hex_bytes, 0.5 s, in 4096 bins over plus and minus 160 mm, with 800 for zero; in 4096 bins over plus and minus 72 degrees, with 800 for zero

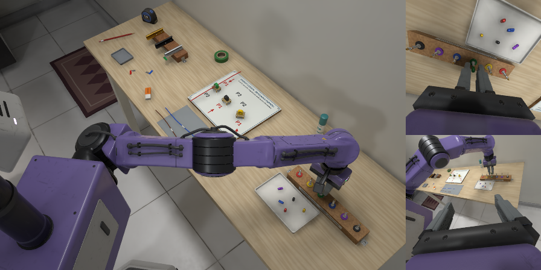R -28 660 116, 32 45 84, 89 17 -43, 94. L 279 937 490, 1 100 0, -69 1 72, 17. Camera 1014, -7 80 60, 100 8 0

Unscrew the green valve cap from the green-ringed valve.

8018008018008008000008088008027FA802E9AD18
